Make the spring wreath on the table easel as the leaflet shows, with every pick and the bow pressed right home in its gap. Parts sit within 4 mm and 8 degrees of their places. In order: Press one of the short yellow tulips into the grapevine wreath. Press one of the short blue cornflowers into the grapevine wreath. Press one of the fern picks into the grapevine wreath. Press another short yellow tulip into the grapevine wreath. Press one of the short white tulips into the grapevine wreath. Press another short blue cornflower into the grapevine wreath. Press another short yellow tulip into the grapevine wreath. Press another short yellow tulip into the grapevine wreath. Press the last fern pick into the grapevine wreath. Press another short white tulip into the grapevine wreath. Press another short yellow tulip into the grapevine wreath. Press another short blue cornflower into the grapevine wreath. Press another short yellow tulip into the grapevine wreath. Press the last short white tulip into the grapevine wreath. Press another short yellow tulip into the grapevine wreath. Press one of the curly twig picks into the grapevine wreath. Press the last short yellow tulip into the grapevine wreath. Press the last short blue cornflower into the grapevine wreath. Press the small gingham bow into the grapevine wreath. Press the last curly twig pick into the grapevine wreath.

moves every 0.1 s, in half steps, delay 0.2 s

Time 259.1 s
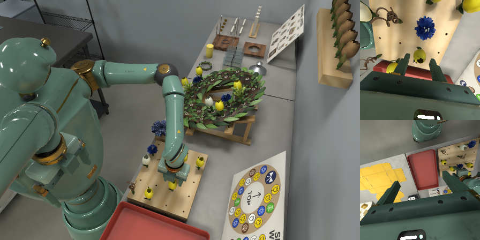C549 R429643318500600500534500594110e394613260 L488728362494600502594507467051e482645427

L497528501
L497516501
hold
L500502500
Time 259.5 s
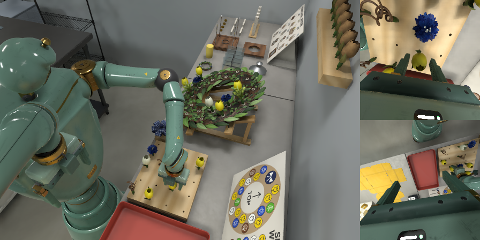C549 R429643318500600500534500594110e394613260 L487735362494600502594507467051e482650426

L500500500
hold
L498498499500500500495
hold
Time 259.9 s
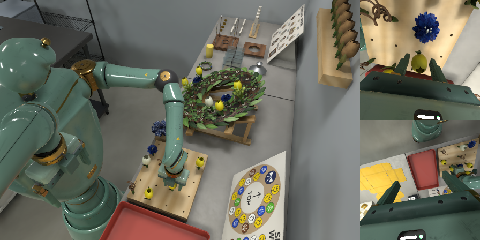C549 R429643318500600500534500594110e394613260 L487736362494600502594506467051e482650426

L499498502500500500495
hold
L500500500500500500495
hold
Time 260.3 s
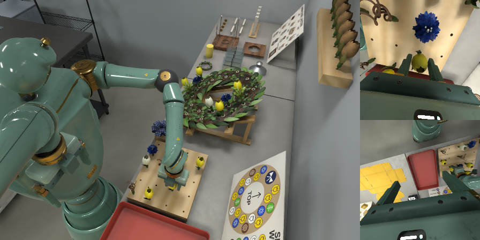C549 R429643318500600500534500594110e394613260 L487736362494600502594506467041e482650426

L500500500500500500495
hold
L500500500499500497495
hold
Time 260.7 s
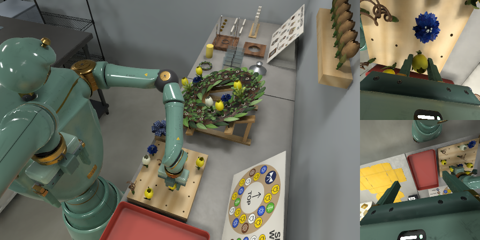C549 R429643318500600500534500594110e394613260 L487736362494600502594507467036e482650426

L500500500500500500504
L502500501500500500500
hold
L503498499
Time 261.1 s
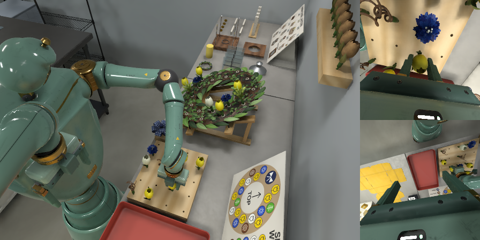C549 R429643318500600500534500594110e394613260 L487736362494600502594507467035e482650426

hold
hold
L501492498
L501482498
L501470498
